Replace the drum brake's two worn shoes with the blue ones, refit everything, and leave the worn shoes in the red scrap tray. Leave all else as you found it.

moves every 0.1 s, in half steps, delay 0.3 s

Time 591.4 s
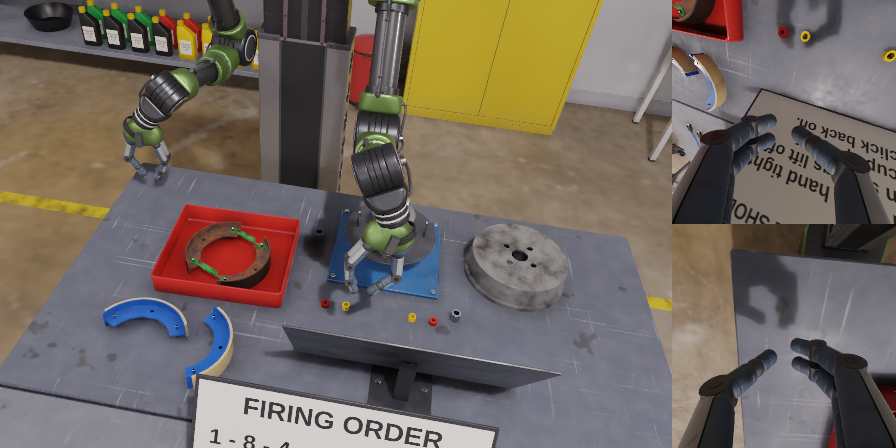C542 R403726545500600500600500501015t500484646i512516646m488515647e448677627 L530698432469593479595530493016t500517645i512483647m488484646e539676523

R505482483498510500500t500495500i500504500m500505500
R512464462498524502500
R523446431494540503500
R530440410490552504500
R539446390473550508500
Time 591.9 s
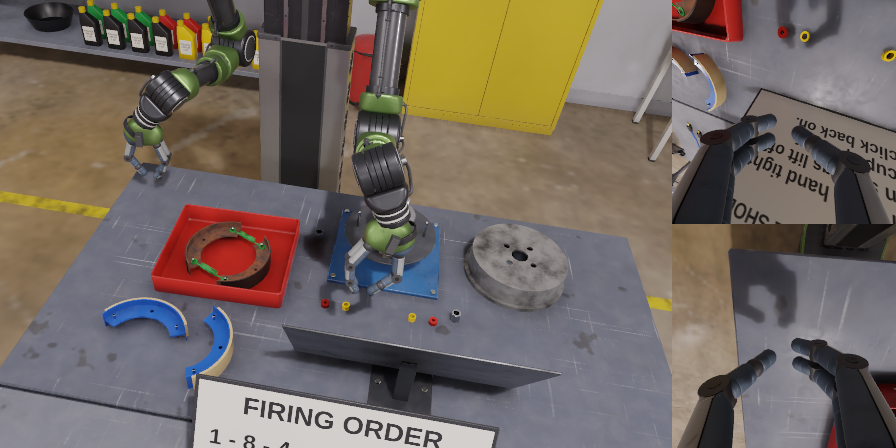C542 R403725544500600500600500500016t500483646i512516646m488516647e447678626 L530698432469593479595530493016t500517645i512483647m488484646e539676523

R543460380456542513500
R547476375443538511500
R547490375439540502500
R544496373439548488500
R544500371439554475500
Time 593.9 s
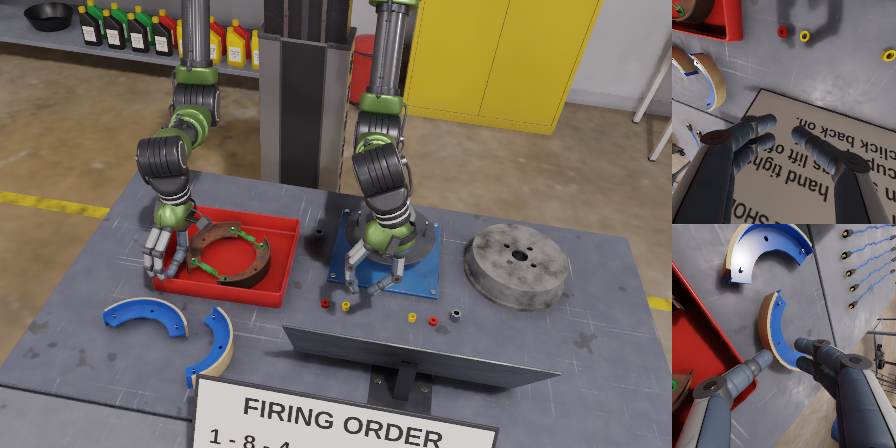C542 R433714451485580442461441430024t500479646i512520646m488520647e435682555 L530698432469593478595530493016t500517645i512483647m488484646e539676524

R506504485
hold
hold
R498498502500500500500
hold
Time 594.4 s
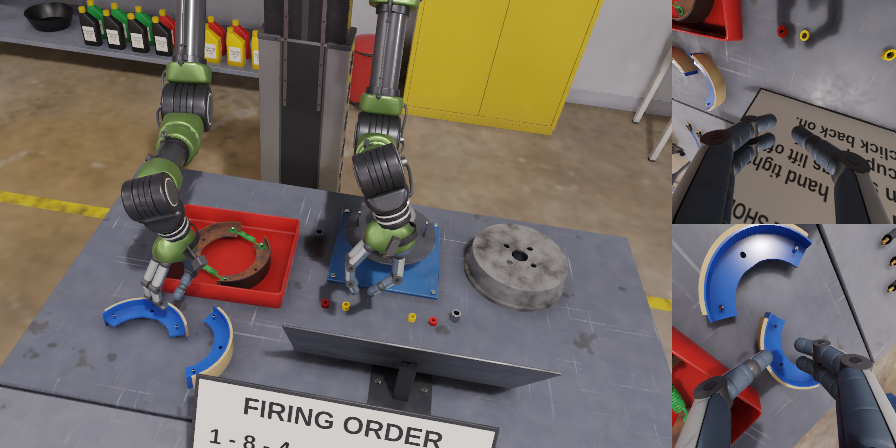C542 R438718437484594469439466428024t500479646i512520646m488520647e435668529 L530698432469593479595530493016t500517645i512483647m488484646e539676524

hold
hold
hold
hold
hold
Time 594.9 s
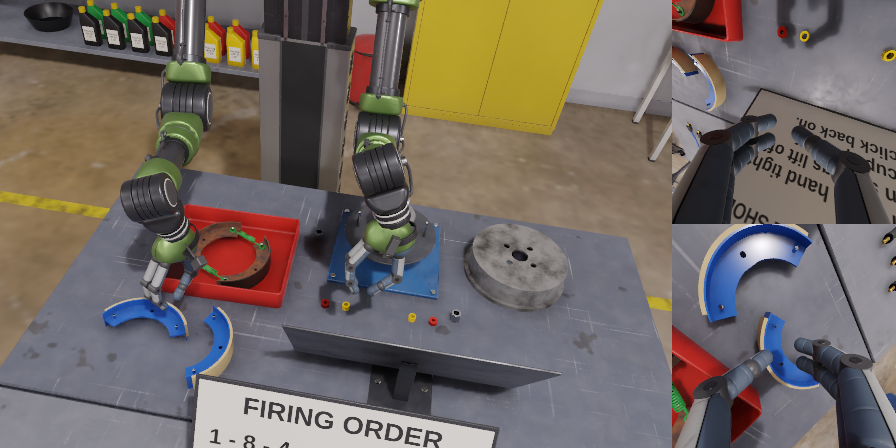C542 R438718437484594469439466428024t500479646i512520646m488520647e435667529 L530698432469593479595530493016t500517645i512483647m488484646e539676524

hold
R499498504
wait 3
R506522509506510499500
R512544514514520500500
R515556516518522499500
R512552514518516499500
R508546509
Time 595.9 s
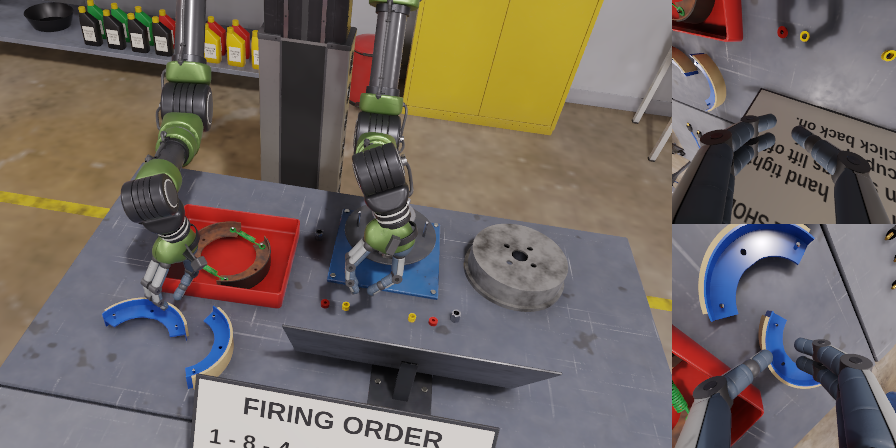C542 R438720438483594471437467429024t500479646i512520646m488520647e435668529 L530698432469593479595530493016t500517645i512483647m488484646e539676524

R503540506
R501526504
R498510502500500500500
hold
Rt500504500i500496500m500495500
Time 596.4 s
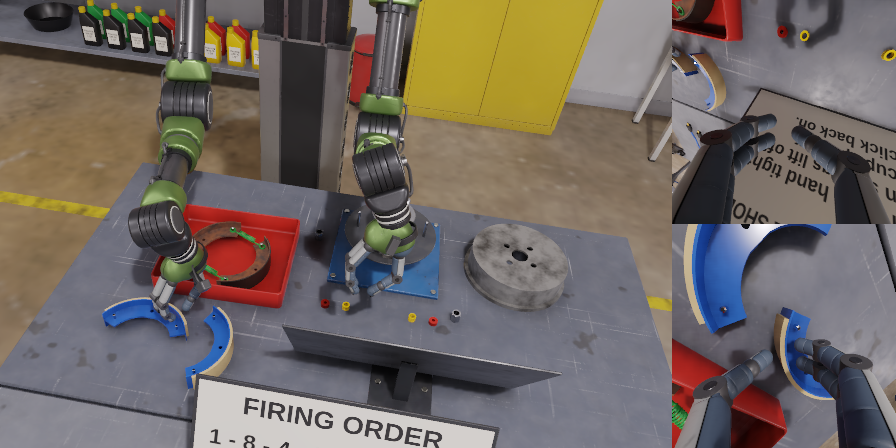C542 R440730440481597482431474432024t500479646i512520646m488520647e436665525 L530698432469593479595530493016t500517645i512483647m488484646e539676524

Rt500505500m500494500
Rt500505500i500495500
Rt500505500i500495500m500494500
Rt500505500i500495500m500494500
Rt500505500i500495500m500494500
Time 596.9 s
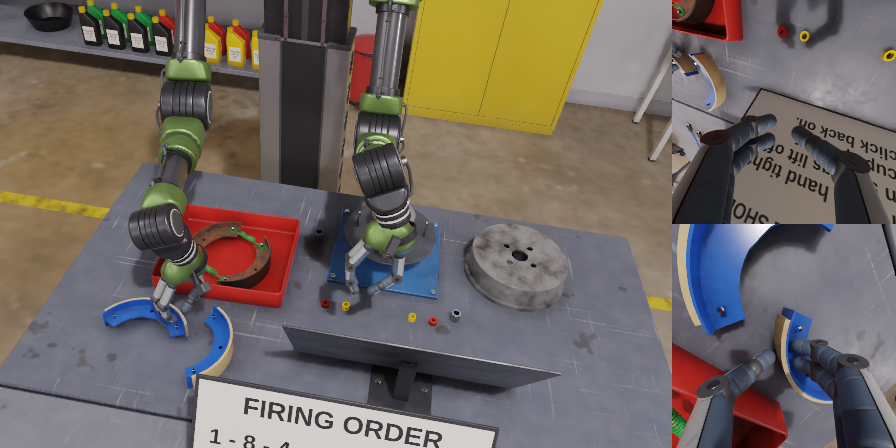C542 R440732440481597482431474432017t500482646i512517646m488516647e436664525 L530698432469593479595530493016t500517645i512483647m488484646e539676524

Rt500505500i500495500m500494500
Rt500501500i500495500m500499499
Rt500506497i500496498m500494497
Rt500517491i500488494m500485493
Rt500527483i500480489m500477488
Rt500529482i500478488m500475487
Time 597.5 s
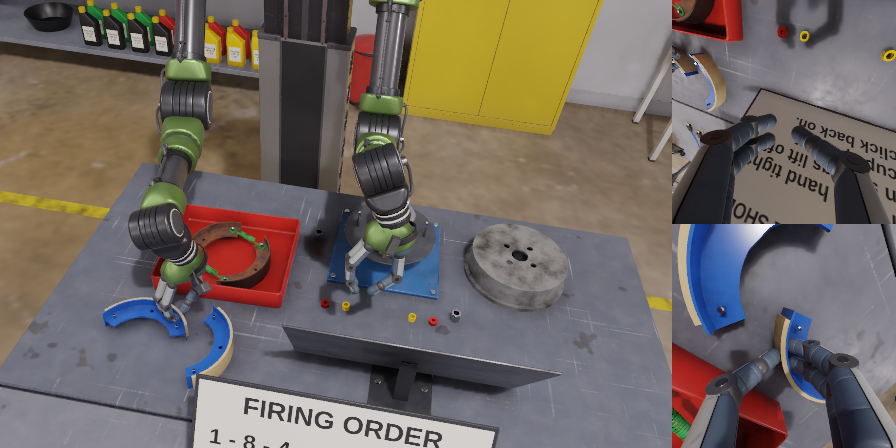C542 R440731440481597482431474432006t500488646i512510647m488511648e436664525 L530698432469593479595530493016t500517645i512483647m488484646e539676524

hold
Rt500527484m500475487
Ri500478488
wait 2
R501478504
R499460504496498501500
R492456503484480501500
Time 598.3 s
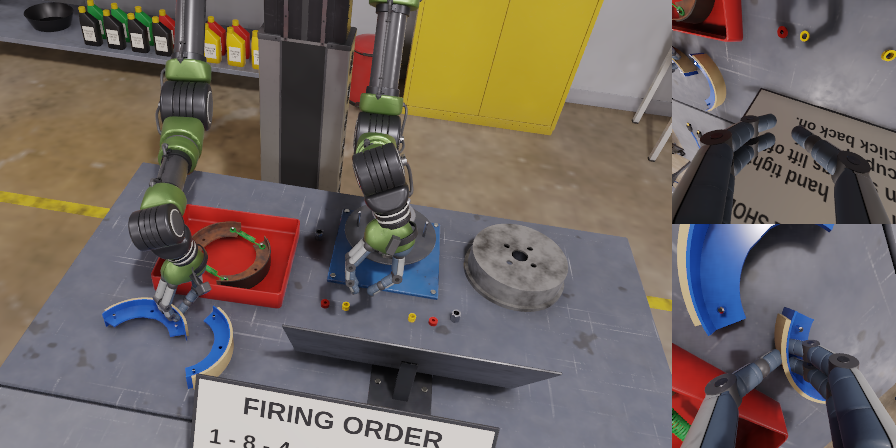C542 R440732440481597482431474432002t500491644i512509646m488509647e436664525 L530698432469593479595530493016t500517645i512483647m488484646e539676524

R482464503470460503500
R474476504464438506500
R472484504467422511500
R472492503475414518500
R474496500481410523500
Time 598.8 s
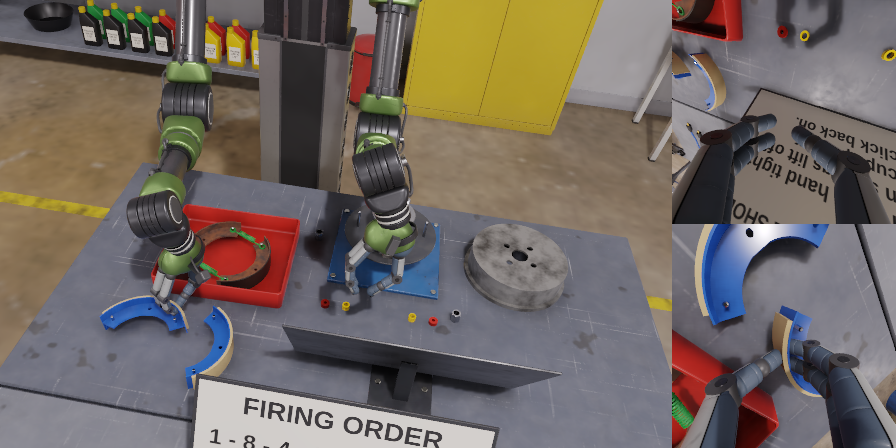C542 R439726440483595473438469428002t500491644i512510646m488510647e435668530 L530698432469593479595530493016t500517645i512483647m488484646e539676524

R474496500492410526500
R476494500501410528500
R475494498508410527500t500526485i500477488m500474486
R475494496516410524500
R473494494527412518500
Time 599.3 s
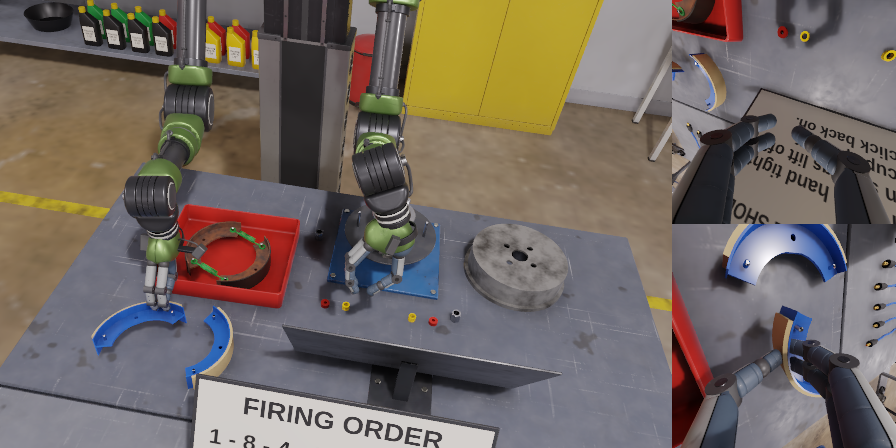C542 R434724439497587451486451414002t500491644i512510646m488510647e434674538 L530698432469593479595530493016t500517645i512483647m488484646e539676524

R471494495534416513500
R471492495534418507500
R473492496525424502500
R480494499514446500500
R488494502504470499500
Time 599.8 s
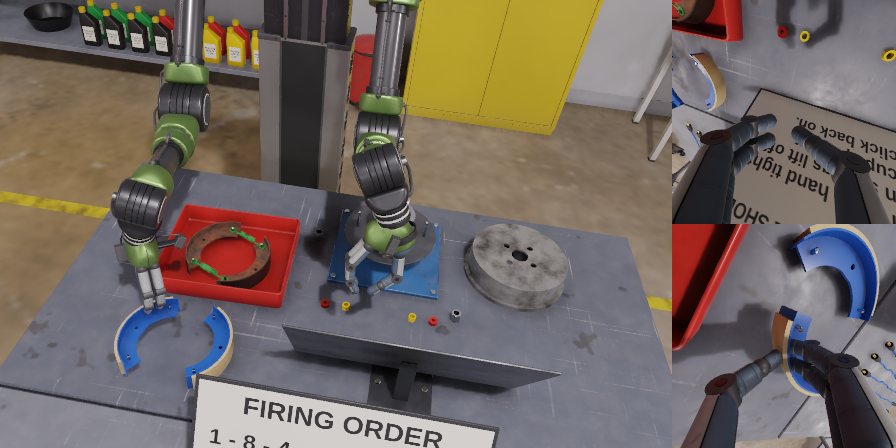C542 R428724438512593464550463422002t500491644i512510646m488510647e433668530 L530698432469593479595530493016t500517645i512483647m488484646e539676524

R496496503500488500500m500473485
hold
R500496502
hold
hold
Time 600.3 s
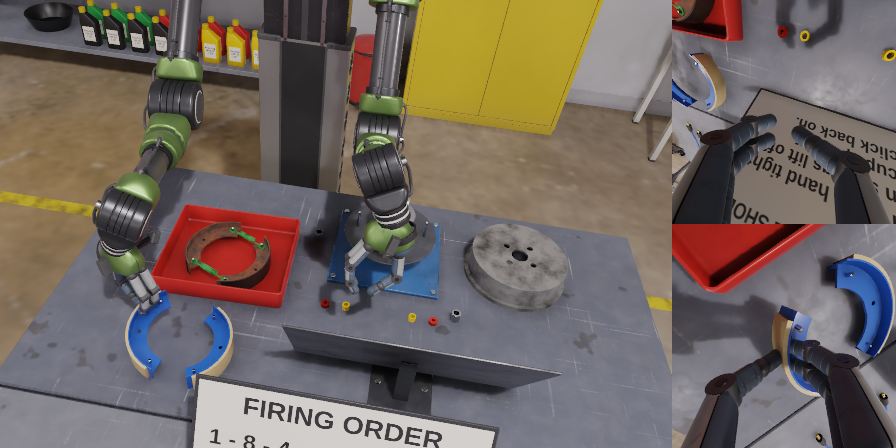C542 R424724438522597486580474446002t500491644i512510646m488510647e431663523 L530698432469593479595530493016t500517645i512483647m488484646e539676524

hold
R500510500496500499500
R500524498494500499500
R500532498493500497500
R500528498t500525486m500473484
R500522500496500499500
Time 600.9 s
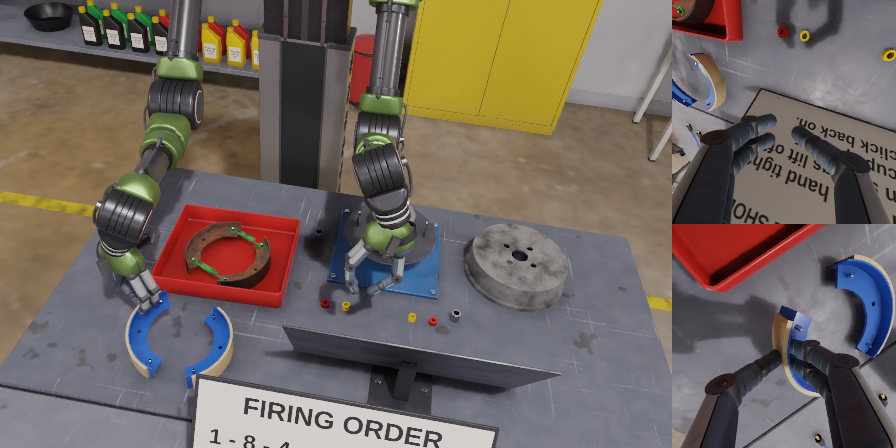C542 R424724438521597486580474446002t500491644i512510646m488510647e431663523 L530698432469593479595530493016t500517645i512483647m488484646e539676524

R500516502
R501510504
hold
hold
hold
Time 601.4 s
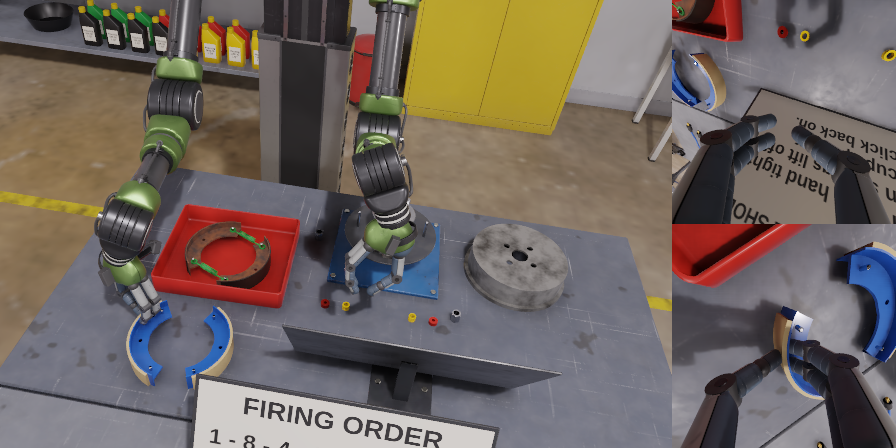C542 R424730437523596483580472447002t500491644i512509646m488509647e431663523 L530698432469593479595530493016t500517645i512483647m488484646e539676524

R500498502500500500500t500520490i500482491m500480489
Rt500507497i500494497m500493497
Rt500499500i500501500m500501500
Rt500498500i500502500m500502500
Rt500497500i500503500m500503500
Rt500497500i500504500m500504500
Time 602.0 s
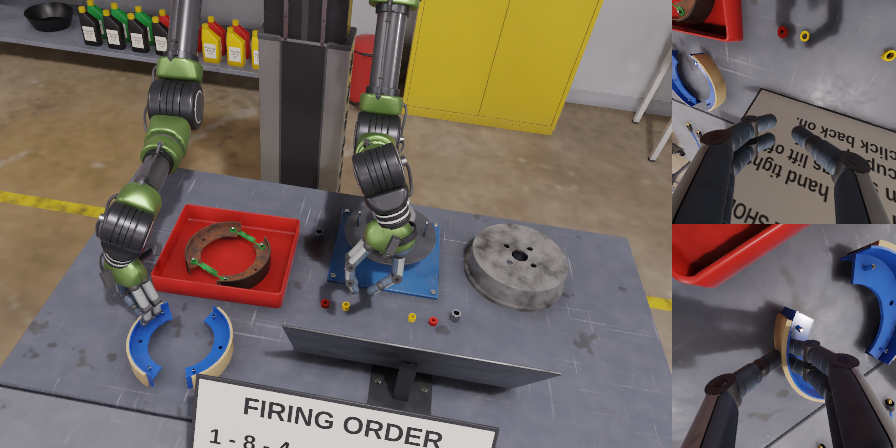C542 R424731437523596483580472447002t500490644i512509646m488509647e431663524 L530698432469593479595530493016t500517645i512483647m488484646e539676524

hold
Rm500504500
Rt500498500i500502500
hold
L500494502
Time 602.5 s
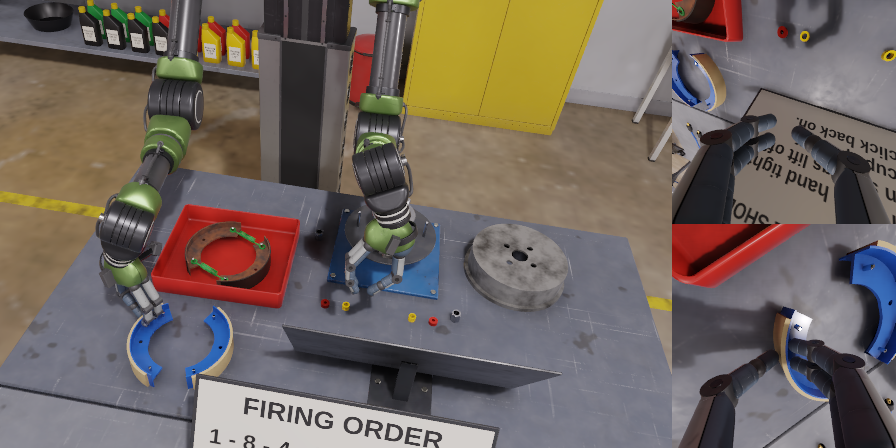C542 R424731437523596482580472447012t500485645i512514646m488514647e431663523 L530698432469593479595530493016t500517645i512483647m488484646e539676524

R498486502t500499500 L500478502
R498472502 L500456502496502499500
R500462502 L501436504489504498500
R501456504 L499424504481506497500
R501434504 L499430506477508496500
R501408504494498501500 L499444506477508496500
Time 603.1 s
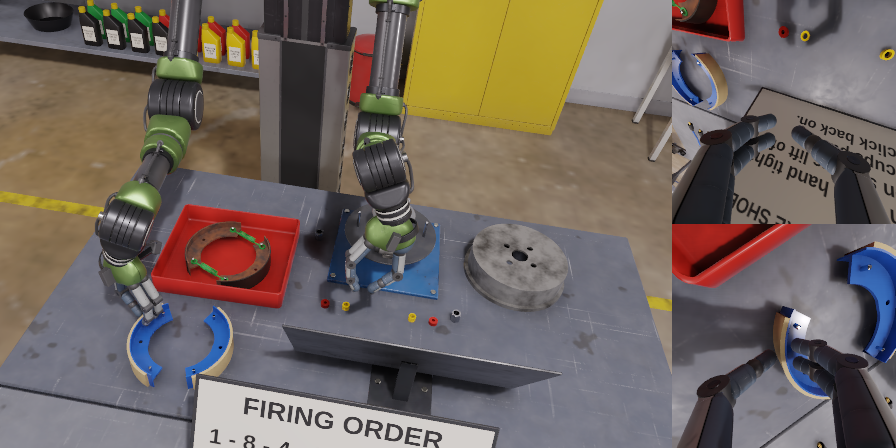C542 R424729437523596482580471447016t500483645i512516646m488517647e431663524 L530695432469593478595530493016t500517645i512483647m488484646e539675523

R501380504478492504500 L499468504483506497500
R501370506463484508500 L500484502
R501382506457482511500
R501410506461482510500
R501446504473488506500
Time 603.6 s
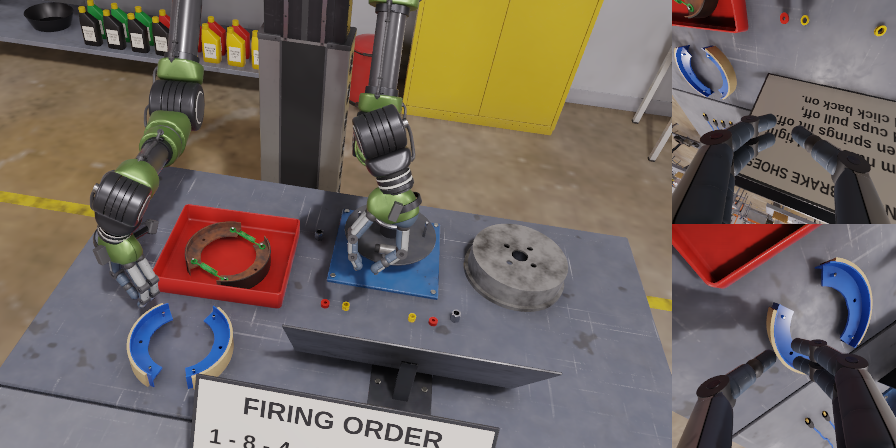C542 R424714437522595479581470449016t500483645i512516646m488517647e431665526 L530682432471590467595526484016t500517645i512483647m488484646e538676524

hold
hold
hold
hold
hold
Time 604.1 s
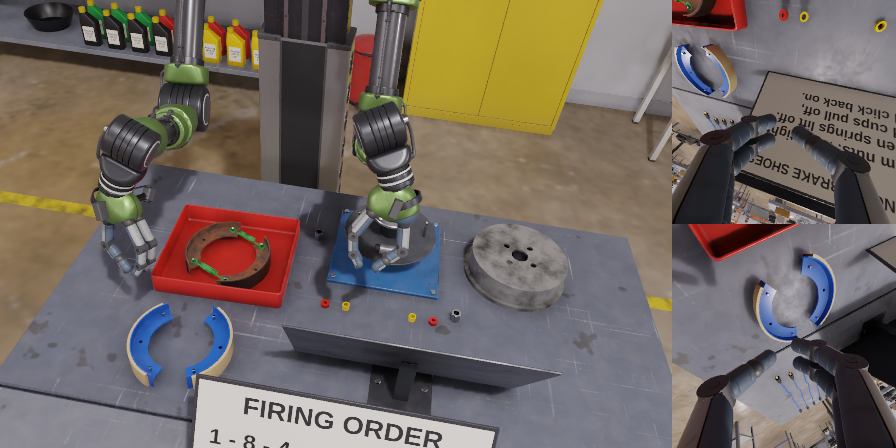C542 R424696437520589458587465466016t500483645i512516646m488517647e432672535 L530681432470589465595525484016t500517645i512483647m488484646e538676525

R501502504 L499502504
R499514504e499514496 L499514504e500514498
R498532502e499532496 L498532502e500532498
R498552502e500548498 L500552502e500548498
R500564502e500554500 L500562500e500554502
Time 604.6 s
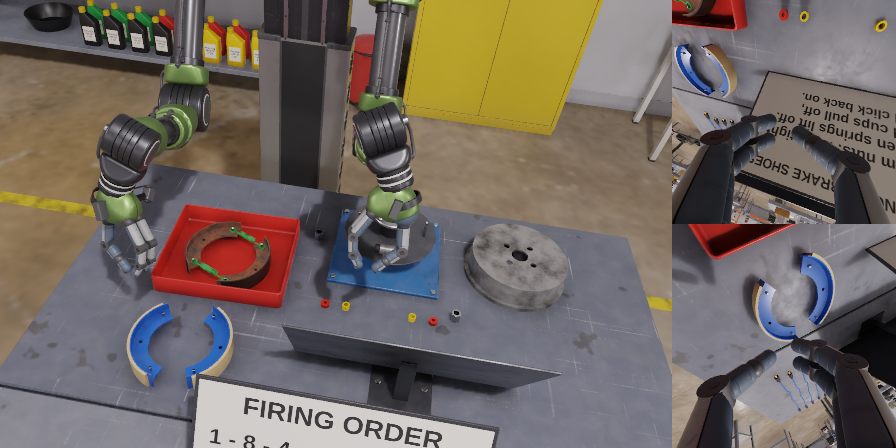C542 R424697437520589458587464466016t500483645i512516646m488517647e432672535 L530682432470589465595525484016t500517645i512483647m488484646e538676525

R500562502e500552500 L500562502e500554502
R500554502e500550498 L500554502e500552500
R500548502e499548496 L501548504e500550498
R501544504e499548496 L501544504e499548496
R500536502e501546494 L500536502e499546492
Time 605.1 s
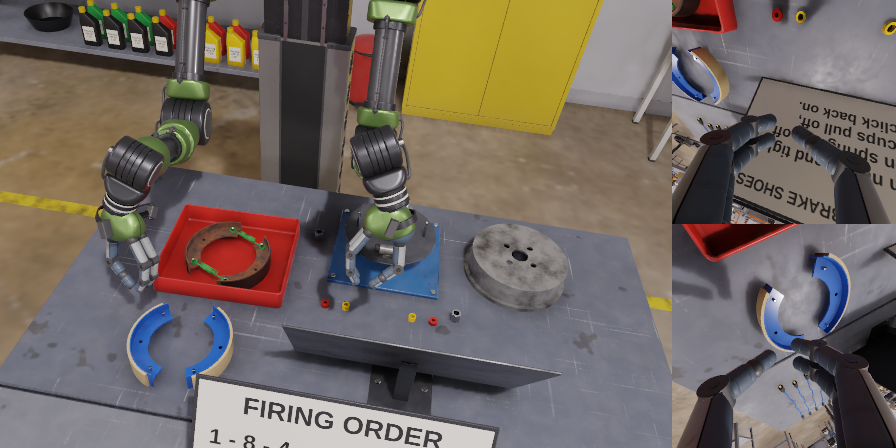C542 R424707437520589458587464466016t500483645i512516646m488517647e432681536 L530692432470589466595525484016t500517645i512483647m488484646e538686526

R500522502e501532492 Le498532490
hold
L500500502
hold
hold
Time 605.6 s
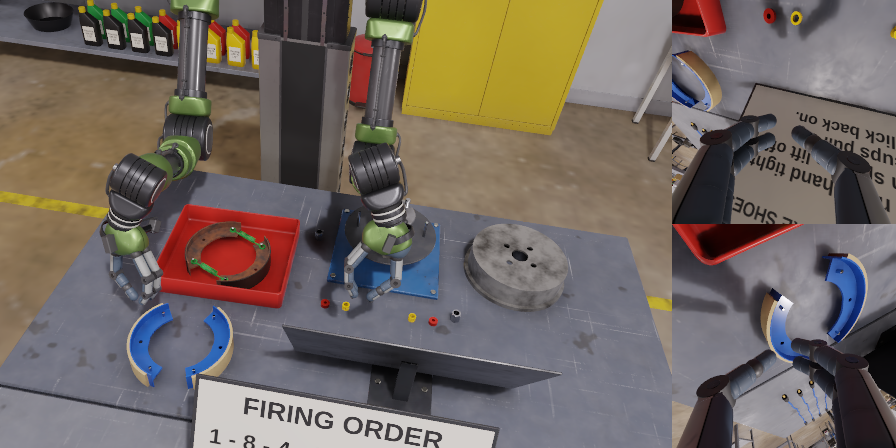C542 R424716437520589458587464466016t500483645i512516646m488517647e432692535 L530701432470589465595525484016t500517645i512483647m488484646e538696525

hold
hold
R515500520502480514500t500496500i500504500m500503499
R533500539506456525500
R548500559510436535500t500497501
R553500566510426539500m500502500
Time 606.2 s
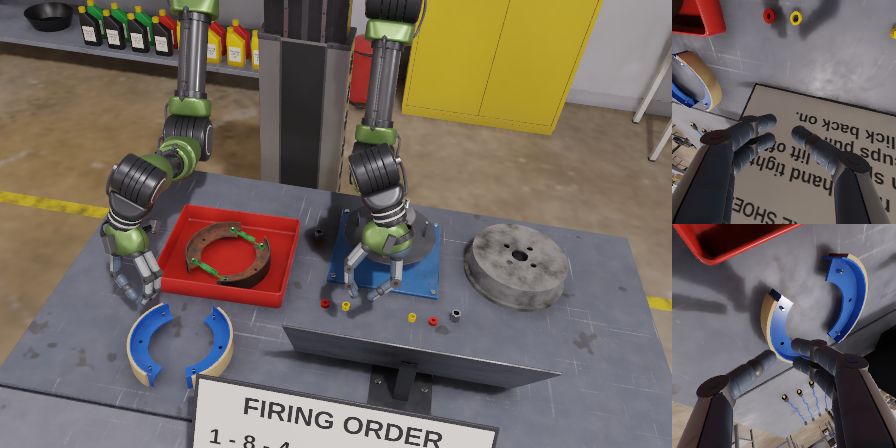C542 R424716437520589458587464466016t500483645i512516646m488517647e432692535 L530701432470589466595525484016t500517645i512483647m488484646e538696525

R558502568512420539500
R558504568514418536500
R558504568517416532500
R556504570519416529500
R558502570520414525500 L498498502
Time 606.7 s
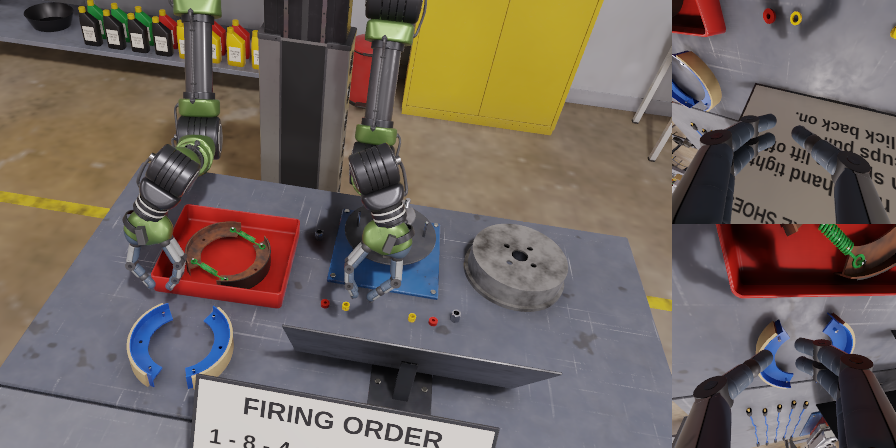C542 R432717446515594470599484501024t500479646i512520646m488520646e437697544 L530701432470589466595525484016t500517645i512483647m488484646e538696525

R556502568520416521500
R550502561519424517500
R540502548516438512500
R526500532511460506500
R513500518507478503500
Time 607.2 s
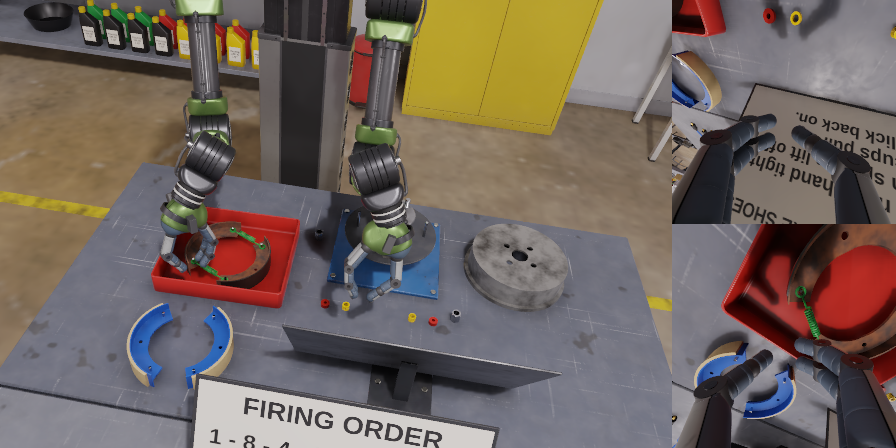C542 R446718463505599491577502564024t500479646i512520646m488520646e441702555 L530701432470589466595525484016t500517645i512483647m488484646e538696525

hold
hold
hold
hold
hold
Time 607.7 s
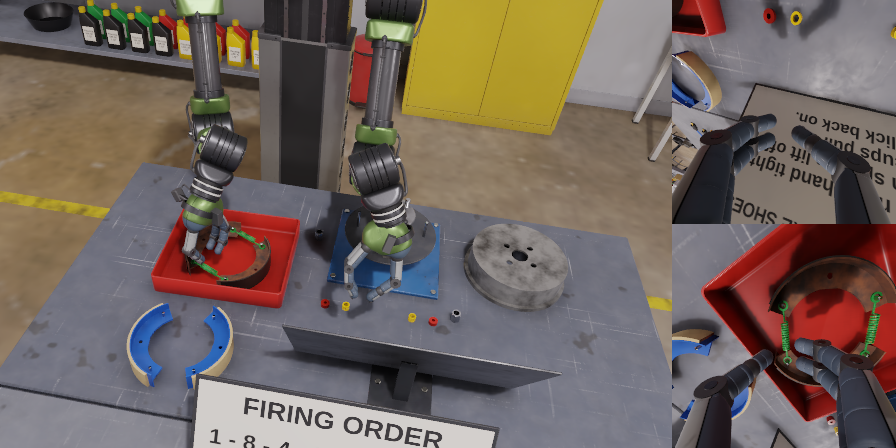C542 R451718469500600500555500584024t500479646i512520646m488520646e442703559 L530701432470589466595525484016t500517645i512483647m488484646e538696525

R500522502
R499542504500502500500
R499554504
R499552504
R500546502
R500536502
R500522502
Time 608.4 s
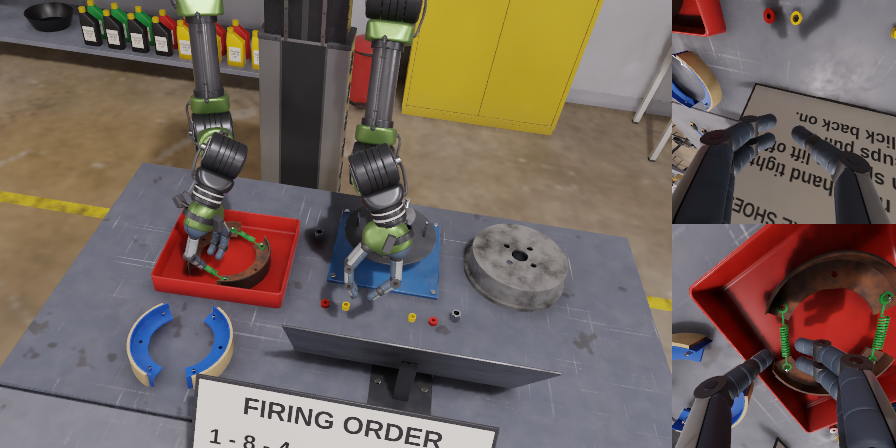C542 R451724470500600500555500583024t500479646i512520646m488520646e441704561 L530701432470589466595525484016t500517645i512483647m488484646e538696525

hold
hold
Rt500505500i500496500m500496500
Rt500506499
Rt500506499i500496500m500496500
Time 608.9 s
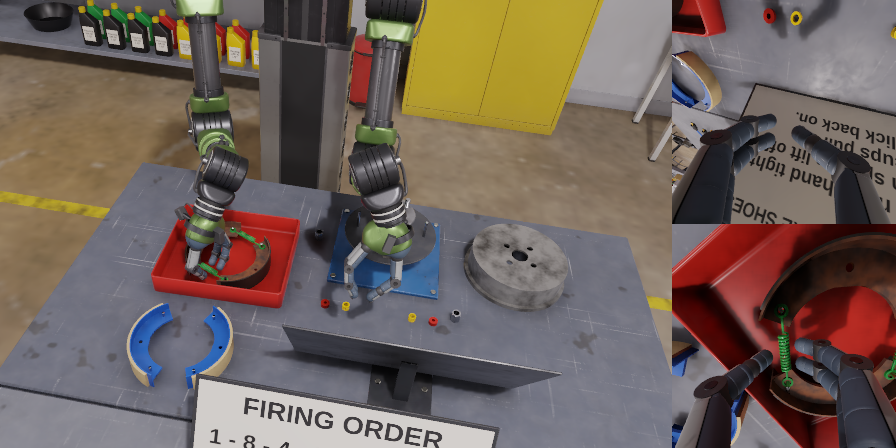C542 R451731470500600500555500583024t500479646i512520646m488520646e441704563 L530701432470589466595525484016t500517645i512483647m488484646e538696525

Rt500505500i500495500m500496500
Rt500504500m500496500
Rt500504500i500495500m500496500
Ri500495500m500495500
Rt500502499i500499499m500499499
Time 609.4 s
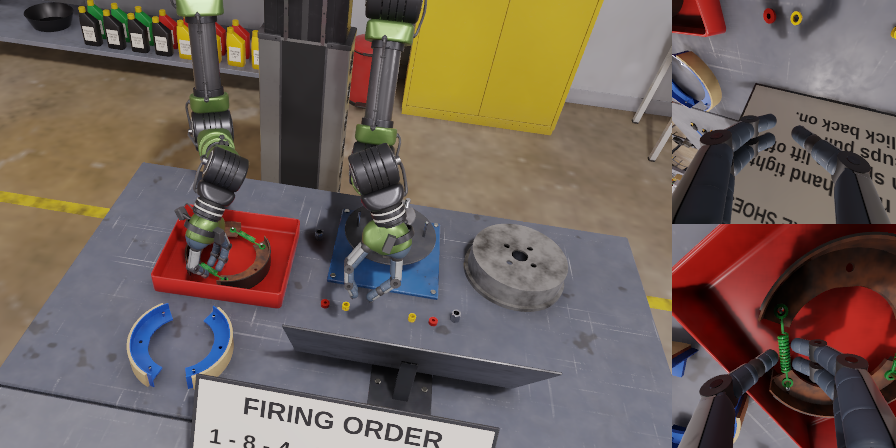C542 R451731470500600500555500583014t500485645i512516646m488516646e440704563 L530701432470589466595525484016t500517645i512483647m488484646e538696525

Rt500507497i500496498m500496498
Rt500511495i500492497m500493497
Rt500512494i500490496m500491496
Rt500511495m500490496
Ri500490496
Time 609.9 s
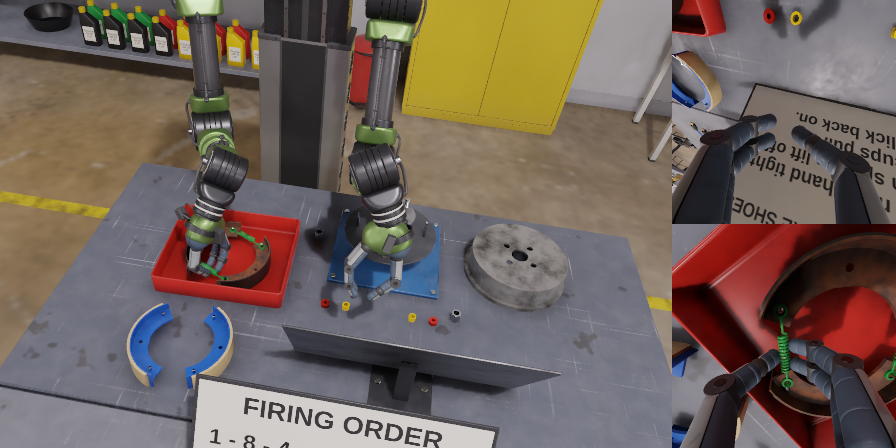C542 R451731470500600500555500583008t500488645i512513647m488513646e440704563 L530701432470589466595525484016t500517645i512483647m488484646e538696525

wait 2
R498488502
R498476502
R500466502
R500462498
R497454480500496500500
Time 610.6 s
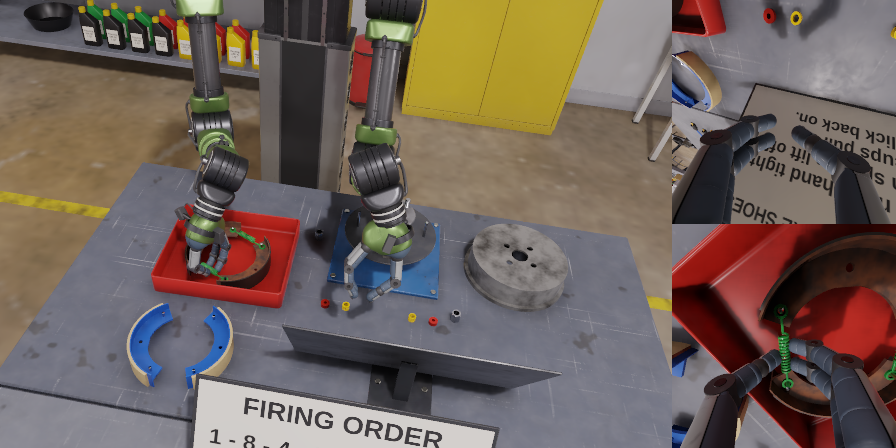C542 R451731470500600500556500583006t500490644i512513646m488513646e440704563 L530701432470589466595525484016t500517645i512483647m488484646e538696525

R493450457500492500500
R487454417500482500500
R483466383500476500500
R479480360500470500500
R478490350500468500500
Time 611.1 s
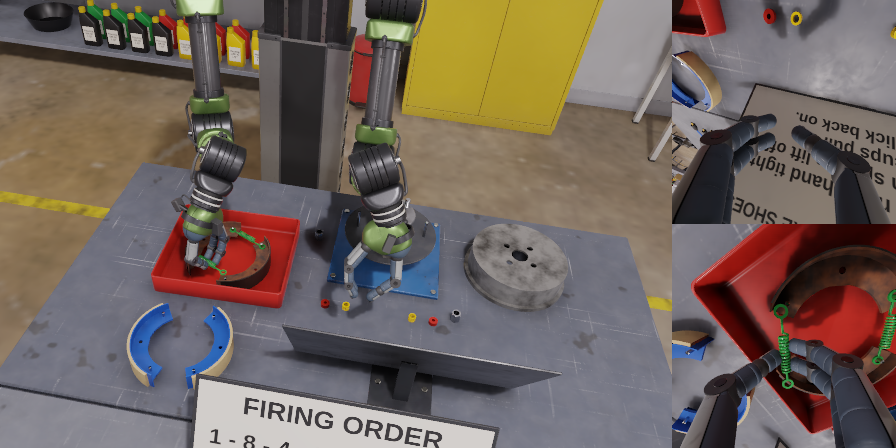C542 R451722467500600500554500584006t500490644i512513646m488513646e441703558 L530701432470589465595525484016t500517645i512483647m488484646e538696525

R477496346498466498500
R477498346498466498500
R478504350498468498500
R479512360498470500500
R482522389496476501500
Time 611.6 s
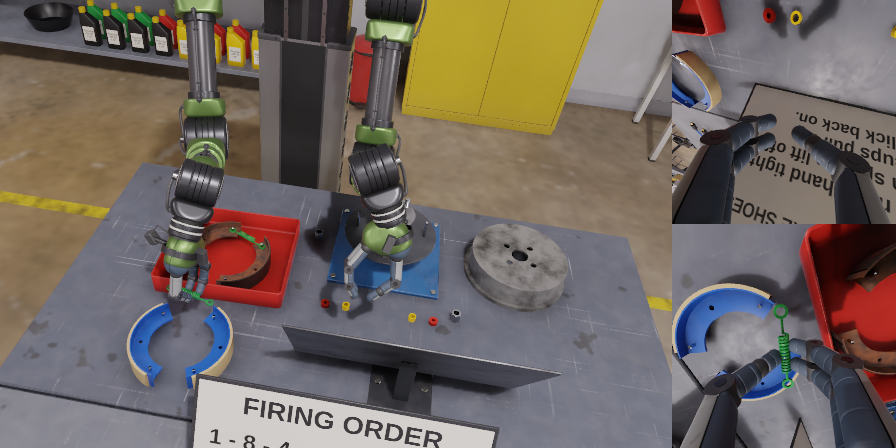C542 R447718441500600501538499593006t500490644i512513646m488513646e442692535 L530701432470589466595525484016t500517645i512483647m488484646e538696525

R488526423496484501500
R493520459496490499500
R497510480
hold
hold
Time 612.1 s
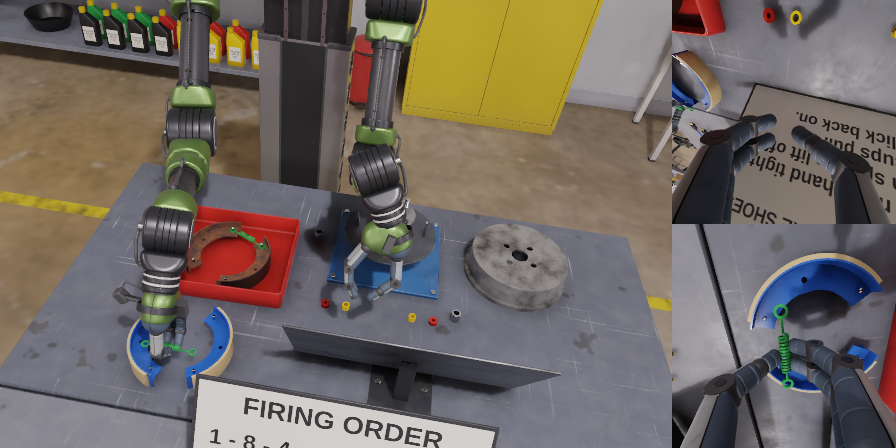C542 R443721412500600502517499599006t500490644i512513646m488513646e440673513 L530702432471589466595525484016t500517645i512483647m488484646e538696525

hold
hold
Rt500509496i500489495
hold
hold
R503516504500492500500
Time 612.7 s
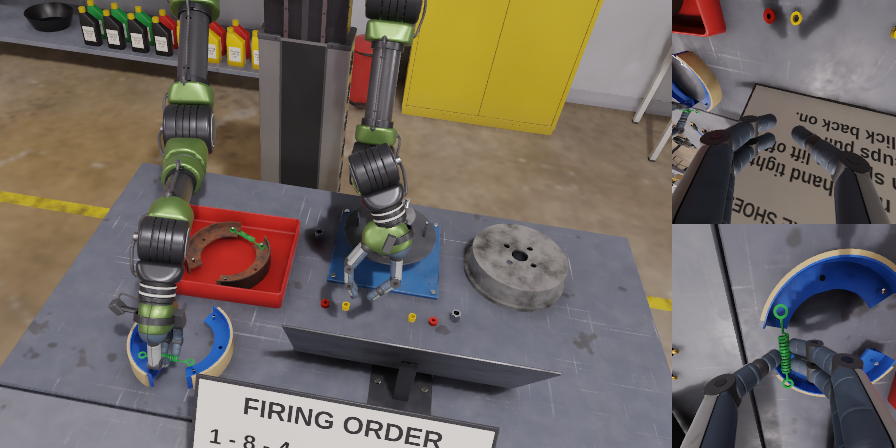C542 R442723407500600500514500599006t500490644i512513646m488513646e439670512 L530701432470589466595525484016t500517645i512483647m488484646e538696525

R507532503500486500500
R507540505500486500500
R505532503
R501526504
R501520504
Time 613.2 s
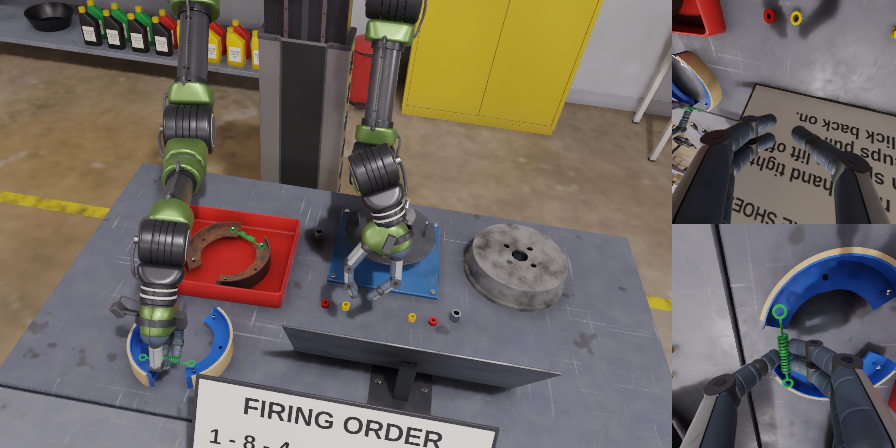C542 R443725407500600500511500599006t500489644i512512646m488512646e439670512 L530701432470589466595525484016t500517645i512483647m488484646e538696525

R500514502
R498508502t500510496i500491497
hold
hold
hold
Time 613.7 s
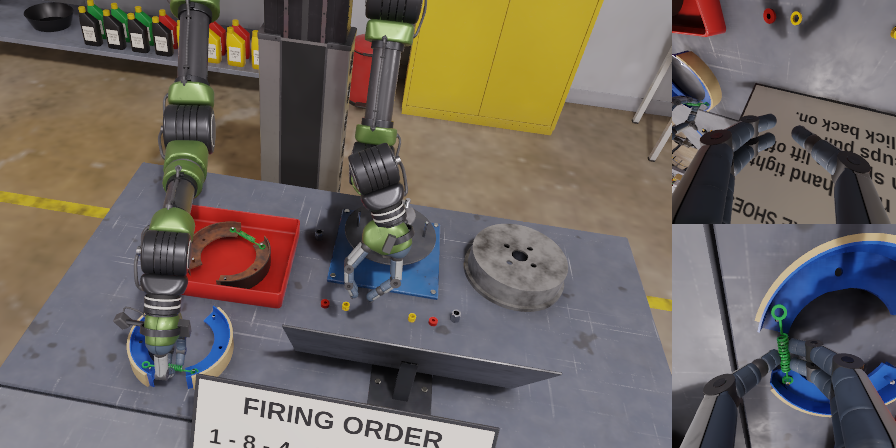C542 R443731407500600500506500600006t500489644i512512645m488513646e439670512 L530701432470589466595525484016t500517645i512483647m488484646e538696525

hold
hold
R501506504
R501500504
R501482504
